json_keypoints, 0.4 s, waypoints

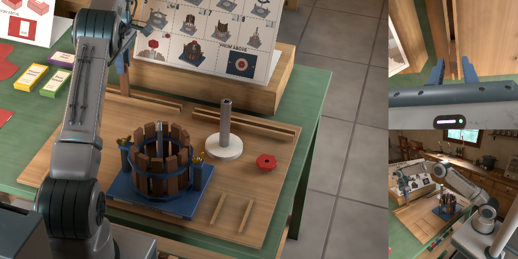R 711 196 138, 0 0 -100, -100 0 0, 32. Base. Camera -614 -482 1186, 71 25 -66, 33 -94 1
{"arm": {"points": [710.6, 195.7, 258.2, 736.4, 196.2, 138.2, 684.6, 196.2, 138.2]}, "base": [0.0, 0.0, 0.000]}

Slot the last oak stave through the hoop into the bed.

{"arm": {"points": [710.5, 195.8, 254.8, 720.4, 196.2, 134.8, 700.4, 196.2, 134.8]}, "base": [-0.1, 0.1, 0.000]}
